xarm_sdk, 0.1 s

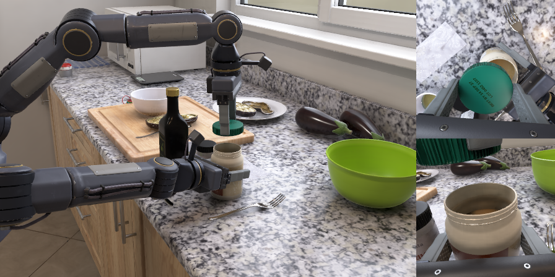R 636 374 63, 46 86 -21, 88 -47 0, 76. L 624 382 173, 5 2 -100, 8 -100 -1, 72. Camera 893 -604 528, -29 89 -36, 95 31 1
right.set_servo_cartesian([636.4, 374.0, 63.4, -179.4, -77.9, 61.4])
right.set_gripper_position(589)
left.set_servo_cartesian([623.7, 381.5, 173.2, -179.3, -2.8, 4.7])
left.set_gripper_position(554)

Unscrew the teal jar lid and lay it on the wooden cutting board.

right.set_servo_cartesian([636.3, 374.1, 63.2, -179.8, -77.9, 61.8])
right.set_gripper_position(512)
left.set_servo_cartesian([614.3, 423.0, 179.0, -178.1, -7.5, 8.3])
left.set_gripper_position(531)
